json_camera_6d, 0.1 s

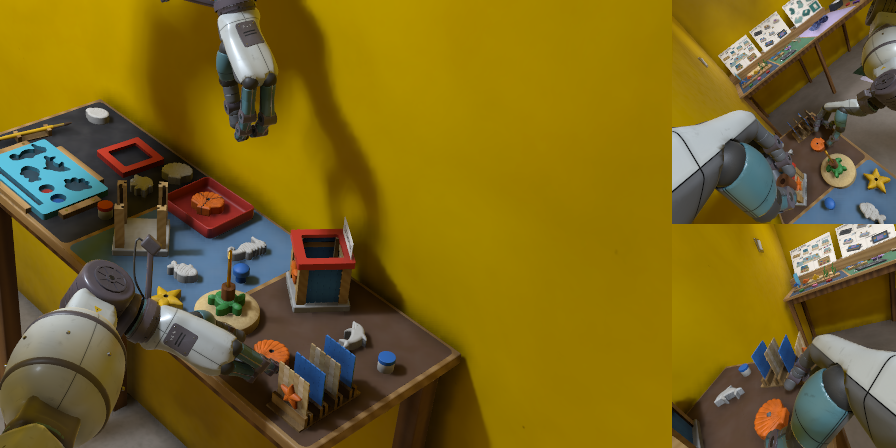R -123 189 1665, 54 22 81, 67 48 -57, 40, tips 21 17 153, 21 99 155, 9 54 92. L -142 -154 1719, -10 81 58, -57 -52 63, 11, tips 22 -40 153, 34 -72 154, 9 -71 154. Base. Camera 1166, 10 -81 -58
{"right": {"position": [-0.123, 0.189, 1.665], "rotation": [0.513, -0.851, -0.113, 0.666, 0.478, -0.572], "gripper": 0.040, "thumb": [0.021, 0.017, 0.153], "index": [0.021, 0.099, 0.155], "middle": [0.009, 0.054, 0.092]}, "left": {"position": [-0.142, -0.154, 1.719], "rotation": [-0.813, 0.272, -0.514, -0.574, -0.521, 0.632], "gripper": 0.011, "thumb": [0.022, -0.040, 0.153], "index": [0.034, -0.072, 0.154], "middle": [0.009, -0.071, 0.154]}, "base": [0.000, 0.000, 0.000]}

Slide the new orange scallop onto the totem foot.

{"right": {"position": [-0.111, 0.194, 1.686], "rotation": [0.517, -0.848, -0.115, 0.659, 0.480, -0.578], "gripper": 0.044, "thumb": [0.021, 0.014, 0.153], "index": [0.021, 0.102, 0.155], "middle": [0.009, 0.054, 0.093]}, "left": {"position": [-0.142, -0.154, 1.720], "rotation": [-0.813, 0.271, -0.515, -0.574, -0.520, 0.632], "gripper": 0.000, "thumb": [0.022, -0.049, 0.151], "index": [0.033, -0.066, 0.153], "middle": [0.009, -0.067, 0.153]}, "base": [0.000, 0.000, 0.000]}
